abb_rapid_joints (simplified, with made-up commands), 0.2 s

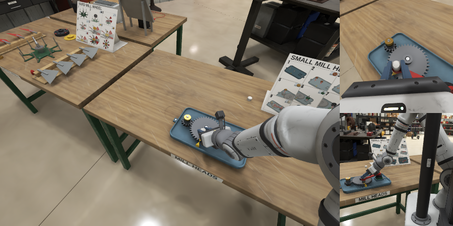R joints -63 28 127 139 27 22, 259 535 84, 5 76 -65, 100 -7 0, 23. Torso joints 500. Base. Head 65 49. Camera -45 219 669, 28 60 -75, 91 -42 0
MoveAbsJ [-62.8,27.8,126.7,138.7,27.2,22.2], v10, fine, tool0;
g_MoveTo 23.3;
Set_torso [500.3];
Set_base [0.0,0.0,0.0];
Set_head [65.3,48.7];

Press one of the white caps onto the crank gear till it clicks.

MoveAbsJ [-63.0,28.9,126.0,138.5,26.3,22.6], v30, fine, tool0;
g_MoveTo 12.5;
Set_base [0.2,0.1,0.0];
